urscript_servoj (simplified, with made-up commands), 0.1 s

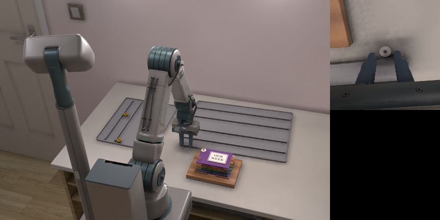R joints 4 31 1 123 -1 26 -1, 476 -20 33, -1 0 -100, 1 100 0, 28. Torso joints 499. Base. Camera -898 -452 1285, 75 28 -59, 31 -95 -6
servoj([0.0615, 0.5469, 0.0155, 2.1398, -0.0174, 0.4621, -0.0200])
rq_move(190)
set_torso([0.499])
set_base([0.000, 0.000, 0.0000])

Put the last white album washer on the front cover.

servoj([0.0600, 0.5575, 0.0153, 2.1434, -0.0177, 0.4483, -0.0191])
set_base([0.000, 0.000, 0.0001])
